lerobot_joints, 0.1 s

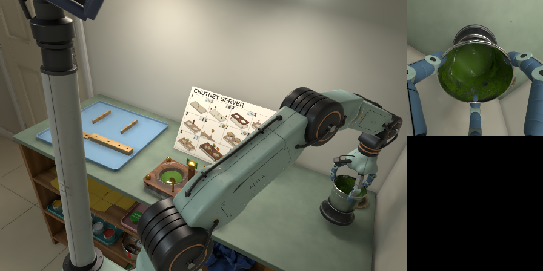R joints 31 48 60 3 68 -41, 550 -327 182, -1 1 -100, 99 15 0, 93, tips 0 -54 146, 47 29 147, -47 27 147. Torso joints 308. Base. Camera -321 -190 831, 75 35 -56, 47 -88 7
{"j1.pos": 30.8, "j2.pos": 48.0, "j3.pos": 60.4, "j4.pos": 3.4, "j5.pos": 67.5, "j6.pos": -40.9, "grip.pos": 65, "thumb_x.pos": 0.0, "thumb_y.pos": -54.0, "thumb_z.pos": 146.4, "index_x.pos": 46.8, "index_y.pos": 28.8, "index_z.pos": 146.6, "middle_x.pos": -46.8, "middle_y.pos": 27.5, "middle_z.pos": 146.6, "t1.pos": 308.0, "forward.pos": 0.0, "left.pos": 0.0, "turn_left.pos": 0.0}

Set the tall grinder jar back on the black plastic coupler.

{"j1.pos": 31.4, "j2.pos": 51.3, "j3.pos": 58.7, "j4.pos": 3.2, "j5.pos": 65.6, "j6.pos": -40.8, "grip.pos": 55, "thumb_x.pos": 0.0, "thumb_y.pos": -21.7, "thumb_z.pos": 140.4, "index_x.pos": 4.6, "index_y.pos": 3.8, "index_z.pos": 132.6, "middle_x.pos": -3.6, "middle_y.pos": 3.6, "middle_z.pos": 132.6, "t1.pos": 308.1, "forward.pos": 0.0, "left.pos": 0.1, "turn_left.pos": 0.0}
